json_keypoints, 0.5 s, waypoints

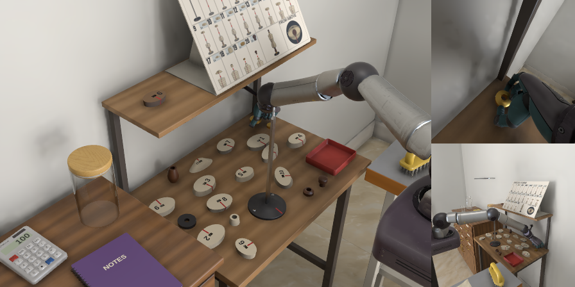R 793 -264 9, 33 10 -94, 29 -96 0, 21, tips 16 21 107, 17 71 107, 6 44 69, -10 40 61, -21 39 56. Base. Camera -146 976 1070, 54 -59 -60, -74 -67 0
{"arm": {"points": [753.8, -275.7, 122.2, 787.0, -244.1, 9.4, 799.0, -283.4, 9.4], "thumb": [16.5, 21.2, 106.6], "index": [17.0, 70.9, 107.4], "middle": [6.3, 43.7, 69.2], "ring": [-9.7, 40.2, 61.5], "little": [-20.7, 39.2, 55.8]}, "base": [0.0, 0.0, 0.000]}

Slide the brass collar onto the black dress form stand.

{"arm": {"points": [662.8, -240.1, 172.7, 695.4, -212.0, 60.0, 705.8, -236.3, 60.0], "thumb": [16.8, 26.9, 105.1], "index": [17.9, 64.3, 105.3], "middle": [6.3, 43.7, 64.0], "ring": [-9.7, 40.6, 57.3], "little": [-20.6, 39.5, 52.8]}, "base": [-0.3, 0.5, 0.000]}
